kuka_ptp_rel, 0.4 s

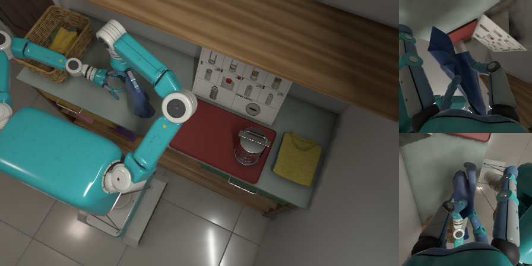R joints 122 50 -70 92 125 -105 -68, 379 -109 384, 0 0 -100, -80 60 0, 0, tips 0 -5 123, 83 0 119, 0 3 123, -83 0 119. L joints 84 57 -90 121 -20 0 32, 410 -10 167, 14 -94 -31, 93 23 -29, 28, tips 0 21 123, 96 0 108, 0 -21 123, -96 0 109. Torso joints 379. Base. Camera -44 -583 1330, 31 14 -94, 40 -92 0

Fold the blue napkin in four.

R: GRIP(0.6)
L: PTP_REL {A1 -0.43, A2 -3.87, A3 1.47, A4 -5.44, A5 -0.44, A6 4.13, A7 -0.77}
L: GRIP(28.7)
